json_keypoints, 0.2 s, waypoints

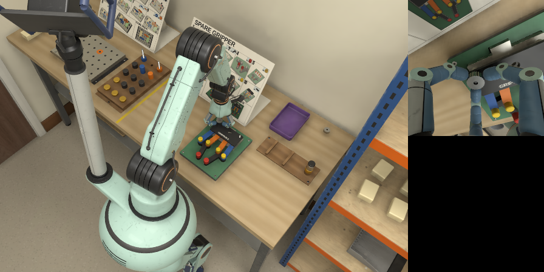R 410 76 42, 0 0 -100, -85 -53 0, 28, tips 0 -22 132, 19 10 132, -19 11 133. Base. Camera -339 -455 1322, 43 35 -83, 64 -77 0
{"arm": {"points": [410.3, 75.8, 162.0, 430.1, 88.5, 41.9, 389.9, 63.1, 42.0], "thumb": [0.0, -22.0, 132.3], "index": [18.8, 10.2, 132.2], "middle": [-19.2, 10.7, 132.5]}, "base": [0.0, 0.0, 0.000]}

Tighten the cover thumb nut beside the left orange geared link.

{"arm": {"points": [410.2, 75.8, 161.9, 429.0, 90.1, 41.9, 390.7, 61.4, 41.9], "thumb": [0.0, -21.4, 132.2], "index": [19.2, 11.0, 132.2], "middle": [-19.3, 10.9, 132.5]}, "base": [-0.1, 0.2, 0.000]}
